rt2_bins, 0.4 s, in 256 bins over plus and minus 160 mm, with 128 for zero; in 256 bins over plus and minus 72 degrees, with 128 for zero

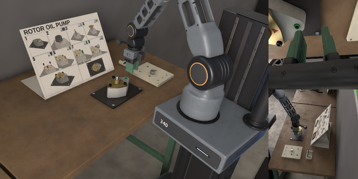R 17 -406 104, 0 -1 -100, -97 -25 0, 30. Base. Camera 832 405 737, -61 -58 -55, -74 67 11

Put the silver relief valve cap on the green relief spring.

0 54 123 125 129 128 160 147 128 128 128
